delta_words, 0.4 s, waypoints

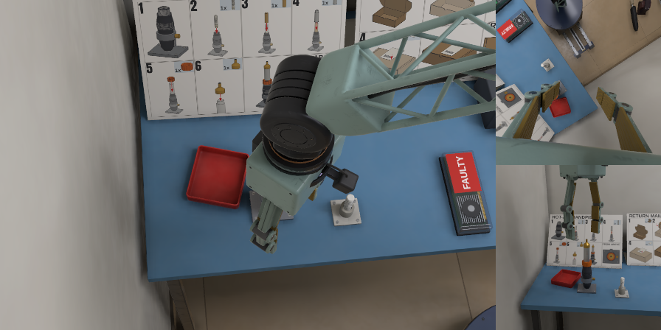R 69 1047 393, 0 100 -2, -59 -2 -81, 100. Camera 1362, 1 91 42, 100 -1 0

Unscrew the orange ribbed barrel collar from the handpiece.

R left 8 down 42 away 114 tipaway 2 cw 17
